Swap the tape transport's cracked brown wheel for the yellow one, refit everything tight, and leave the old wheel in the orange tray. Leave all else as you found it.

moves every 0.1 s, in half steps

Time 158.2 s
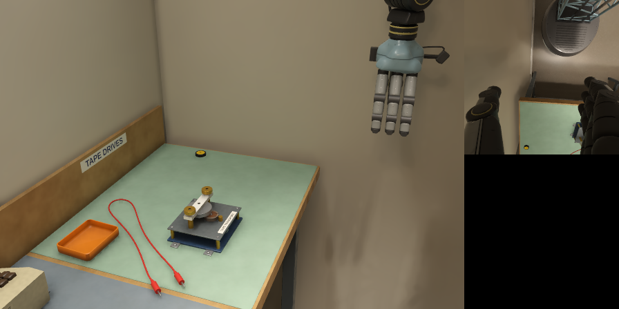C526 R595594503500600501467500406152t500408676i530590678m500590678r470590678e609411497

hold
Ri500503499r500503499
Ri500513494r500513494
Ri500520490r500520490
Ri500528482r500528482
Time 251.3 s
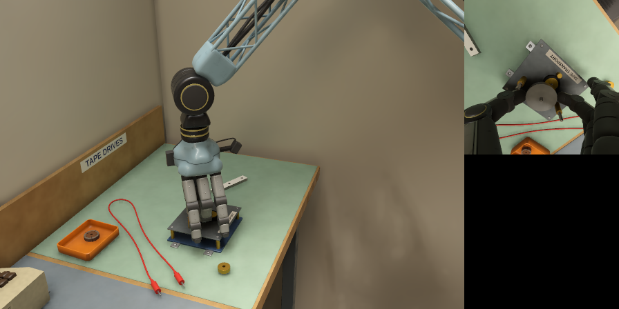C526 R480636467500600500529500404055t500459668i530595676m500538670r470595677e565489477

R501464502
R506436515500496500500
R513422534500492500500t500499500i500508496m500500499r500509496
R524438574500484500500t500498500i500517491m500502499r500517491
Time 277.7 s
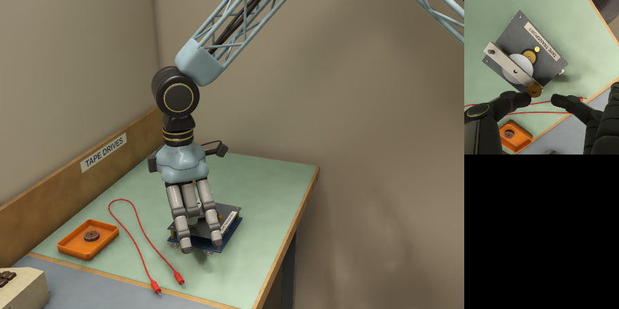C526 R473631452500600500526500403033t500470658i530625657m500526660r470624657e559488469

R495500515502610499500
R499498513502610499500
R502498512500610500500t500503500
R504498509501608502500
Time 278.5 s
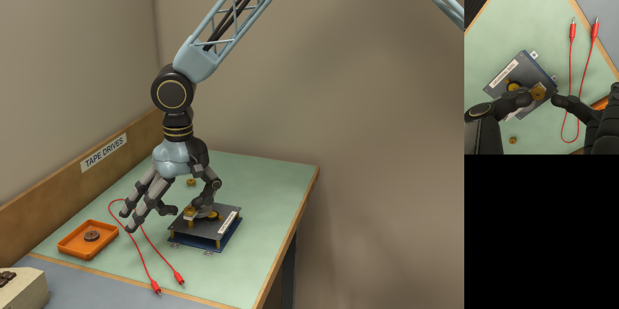C526 R473631458500600500405500468031t500472658i530625657m500526660r470624657e555482451

R502498495503612501500
R499498496503612501500
R497500499501614502500
R495500498500614500500
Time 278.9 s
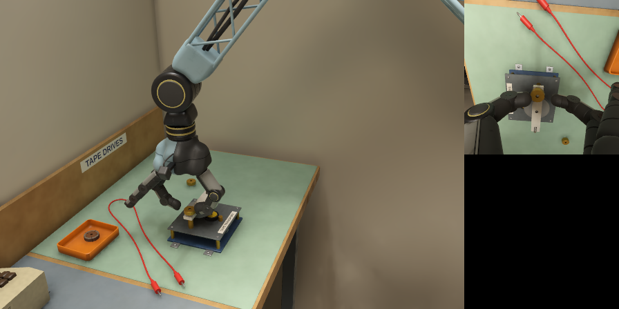C526 R474631457500600500410500543033t500470658i530625657m500526660r470624657e552480441

R494500502502614499500
R491500504503614501500
R492500507503614501500t500504498
R496500512503614501500t500505498
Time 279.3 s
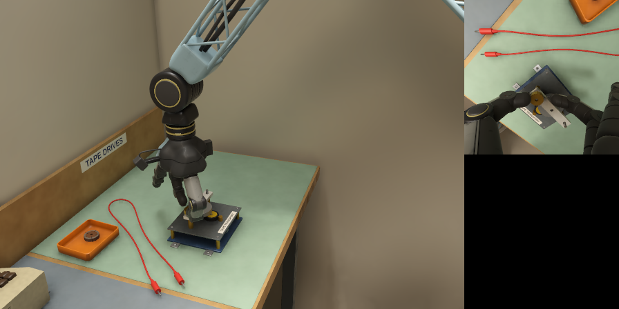C526 R473631458500600500467500594034t500469658i530625657m500526660r470624657e549480430

R501502515502614499500
R502502516503614501500t500506499
R506502517503614501500t500507499
R511500517503614501500
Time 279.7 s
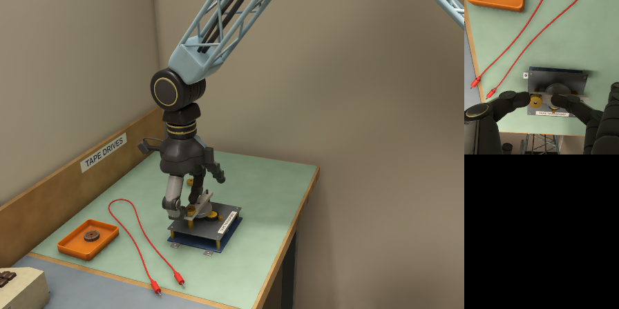C526 R474631459500600500543500590035t500468659i530625657m500526660r470624657e546481420

R516500515502614499500t500509498
R521502511502614499500t500509497e490508457
R526502505502612499500t500509496
R529500498502610499500t500509496
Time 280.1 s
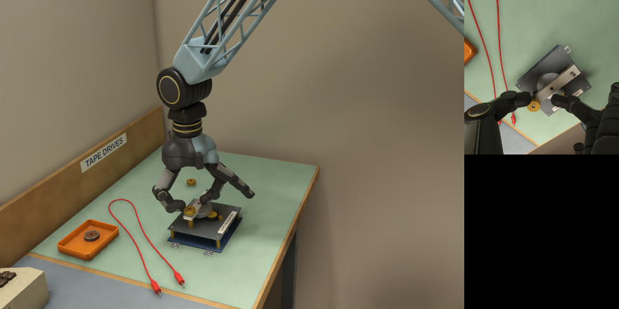C526 R477631461500600500594500533033t500471659i530625657m500526660r470624657e545483412

R525500486500608500500
R520500480500604500500
R517502483502590499500t500503499
R511502496502554499500t500501500
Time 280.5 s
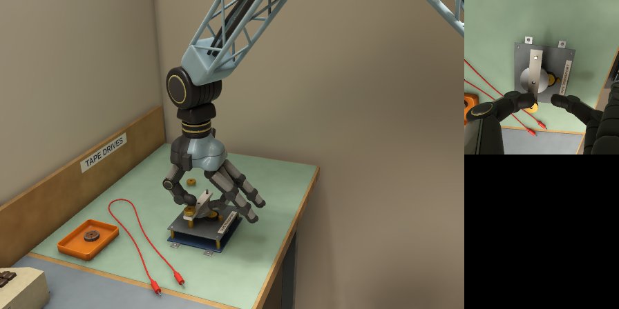C526 R482631459500600500593500463026t500477656i530625657m500526660r470624657e544484401

R498500511500510500500t500499501
R475498524499460498500t500496501
R458496520499426498500t500495502
R462496502500410500500t500495502
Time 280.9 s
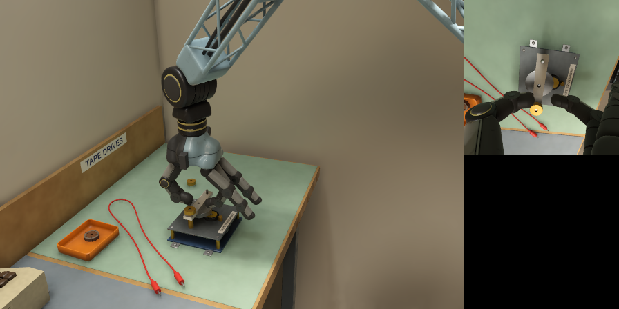C526 R478631462500600500598500479029t500475656i530625657m500526660r470624657e542486404

R478494487498408501500
R496494472498410501500
R501494470500420500500
R504498477500452500500
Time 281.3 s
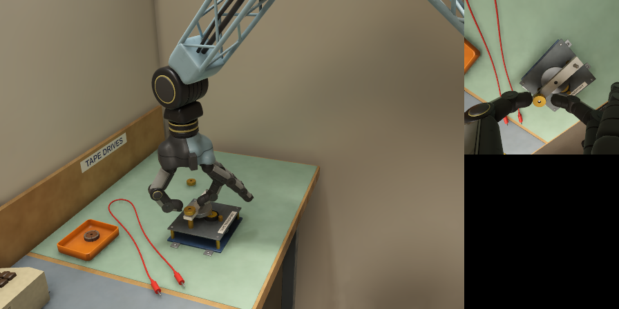C526 R475630458500600500592500540031t500472658i530625657m500526660r470624657e545482410

hold
R500500500
hold
hold
